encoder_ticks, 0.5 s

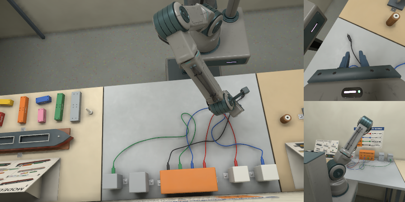R joints 45 40 56 122 -3 48 69, 412 104 81, -29 46 -84, 84 54 0, 29. Torso joints 531. Base. Camera 770 -170 1155, -34 -9 -94, 3 99 -10
2557,2501,2691,3438,2009,2593,2828,29,531,0,0,2048

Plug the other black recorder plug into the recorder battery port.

2449,2558,2681,3443,1915,2609,2791,29,531,0,0,2048
